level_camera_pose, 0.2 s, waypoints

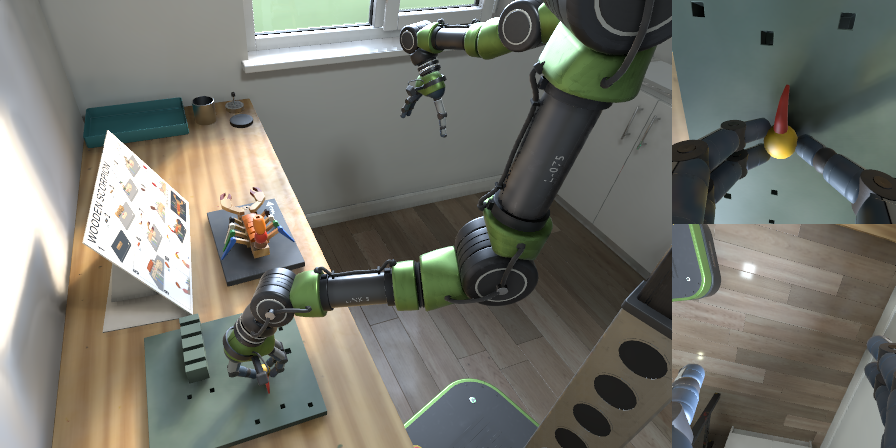R 279 644 1202, 0 100 0, -63 0 77, 126, tips 0 -75 146, 12 74 147, -12 74 147. L -122 813 486, 10 99 12, -93 14 -33, 18, tips 0 17 144, 12 -19 146, -12 -17 146. Base. Camera 851, 2 66 75, 100 -3 0
R570661550500600500437500577126t500500500i500500500m500500500 L469703371510599512407514467018t500500500i500500500m500500500 B500500500

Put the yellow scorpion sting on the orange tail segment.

L469695373510599512407513467004t500481492i500516494m500516494
